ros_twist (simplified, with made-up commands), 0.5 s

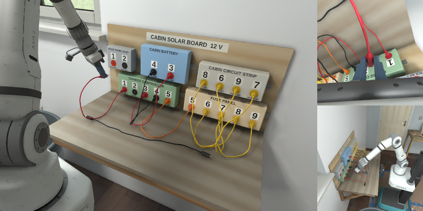R 556 271 200, 38 -15 -91, 34 94 -1, 15. Camera -70 -435 547, 75 47 -48, 55 -83 6

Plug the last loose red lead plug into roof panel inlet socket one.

twist: {linear: {x: 0.168, y: 0.124, z: 0.012}, angular: {x: 0.00, y: -0.01, z: 0.58}}
gripper: {position: 0.000}
